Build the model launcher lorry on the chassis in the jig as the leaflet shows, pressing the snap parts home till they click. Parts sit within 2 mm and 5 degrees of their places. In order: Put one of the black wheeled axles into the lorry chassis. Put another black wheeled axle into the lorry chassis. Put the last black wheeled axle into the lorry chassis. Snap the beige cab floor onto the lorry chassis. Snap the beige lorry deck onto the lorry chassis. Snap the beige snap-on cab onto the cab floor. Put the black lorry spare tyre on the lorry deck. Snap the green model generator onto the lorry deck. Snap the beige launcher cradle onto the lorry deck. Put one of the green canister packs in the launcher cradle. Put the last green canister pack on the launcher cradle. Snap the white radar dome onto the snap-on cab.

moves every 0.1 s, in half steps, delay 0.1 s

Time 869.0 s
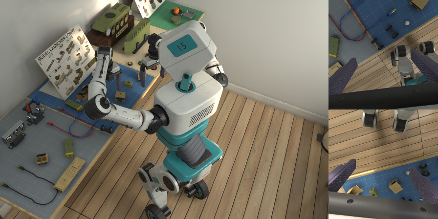C547 R507793572500600500424500435128e563737621 L449787534500600500575500566128e452729459

hold
R500496500 L500496500
R500486500e500486500 L500486500e500486500
R500472500e500470500 L500472500e500470500
R500460500e500460500 L500460500e500460500
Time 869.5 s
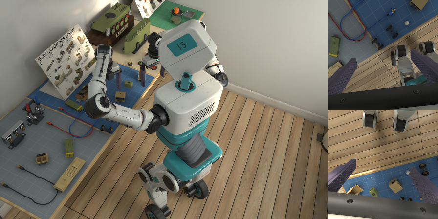C547 R506789572500600500424500435128e563733621 L449783534500600500575500566128e452726459

R500450500e500456498 L500450500e502456500
R500450500e500456498 L500450500e502456500
R500456500e500458498 L500456500e502458500
R500462500e500462500 L500462500e500462500
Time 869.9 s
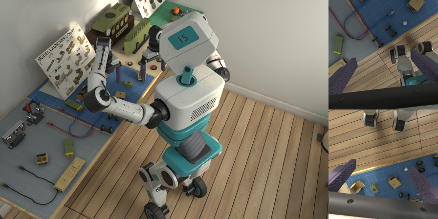C547 R506779572500600500424500435128e563724620 L449773534500600500575500566128e452716459

R500464500e500462500 L500464500e500462500
R500464500e500462500 L500464500e500462500
R500462500e500462500 L500462500e500462500
R500462500e500462500 L500462500e500462500
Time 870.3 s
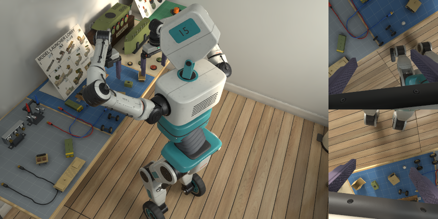C547 R506770572500600500424500435128e563715620 L449764534500600500575500566128e452708459

R500462500e500462500 L500462500e500462500
R500464500e500462502 L500464500e498462500
R500466500e500462502 L500466500e498462500
R500472500e498464504 L500472500e496464498
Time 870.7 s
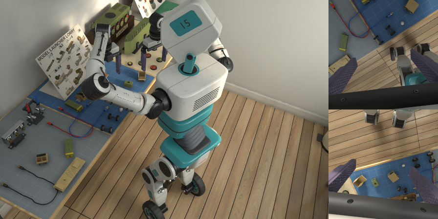C547 R506761572500600500424500435128e563707621 L449755534500600500575500566128e452699459

R500486500e498480502 L500486500e498478500
hold
hold
hold
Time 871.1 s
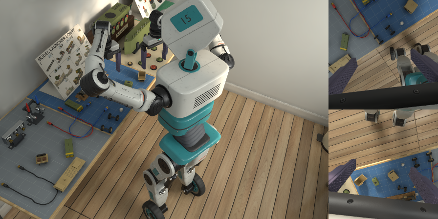C547 R506760572500600500424500435128e563704621 L449754534500600500575500566128e452696459

hold
hold
B505500500
B518500500
R498500502 B533500500
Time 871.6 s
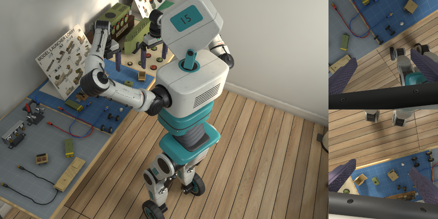C547 R505760574500600500424500435128e561704623 L448754535499600500575500566128e450696461

B545500500
B551500500
B548500500
B539500500
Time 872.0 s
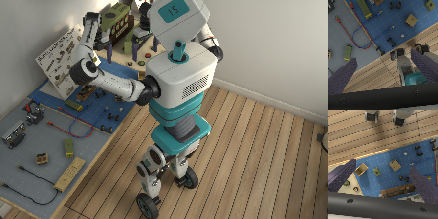C547 R490760591500600500424500435128e547704639 L433754552500600500575500566128e436696477

B524500500
hold
B499500504
B498500509
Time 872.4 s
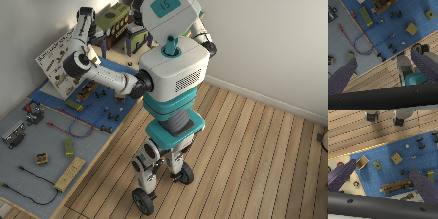C547 R486760595500600500425500434128e542704644 L429754556500600500575500566128e432696482

B499500514
B500500520
B500500525
B500500530
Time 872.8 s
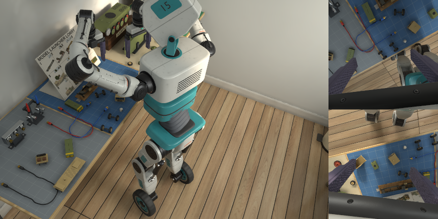C547 R483760591500600500429500430128e536704644 L429754549500600500571500571128e436696475

L500498498 B500500535
B500500540
B500500545
B500500550
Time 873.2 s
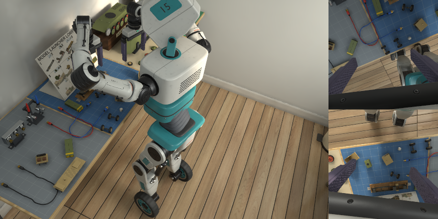C547 R476760583500600500439500421128e524704642 L428754533500600500560500580128e445696463

B499500554
B499500557
R500500498 B499500561
B499500565
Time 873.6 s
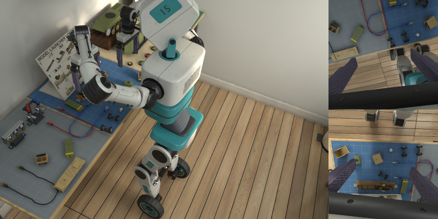C547 R470760572500600500453500412128e506704638 L431754516500600500547500588128e460696447

L500500498 B499500569
B500500572
B500500574
B499500576
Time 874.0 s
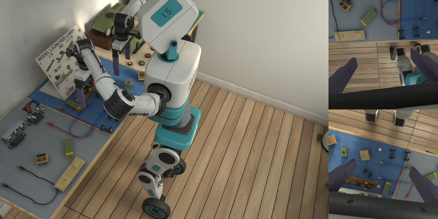C547 R465760556500600500473500404128e484704628 L439754492500600500526500597128e482697432

B499500578
L502500500 B499500581
B499500582
B499500583
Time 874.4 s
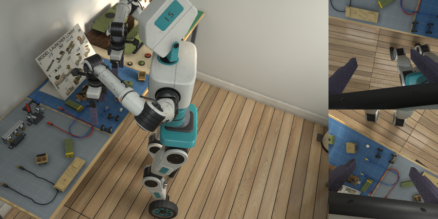C547 R463760535500600500501500400128e464704611 L456754466500600500498500600128e511697421

B499500583
B499500584
B499499584
B499499583
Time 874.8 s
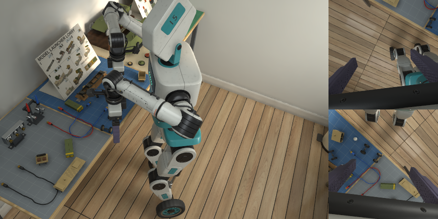C547 R467760515500600500527500404128e448704590 L478754447500600500472500596128e543697417

B499500582
B499500582
B499500580
B499500578
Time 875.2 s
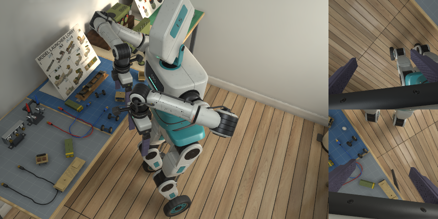C547 R474760500500600500548500412128e439704565 L500754436500600500452500588128e574697422

B500500576
B500500574
B499500571
B499500568
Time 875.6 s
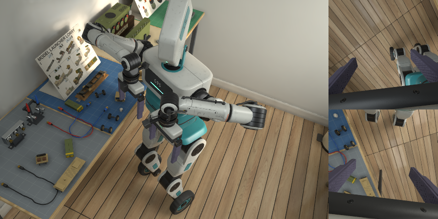C547 R485760486500600500567500425128e436704541 L525754429500600500433500574128e600697433

B499500565
B499500561
B499500557
B500500553
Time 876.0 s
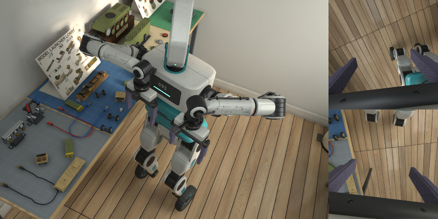C547 R498760476500600500581500441128e437704521 L549754429500600500419500558128e619697447

B500500548
L498500500 B500500544
B499500539
B499500534
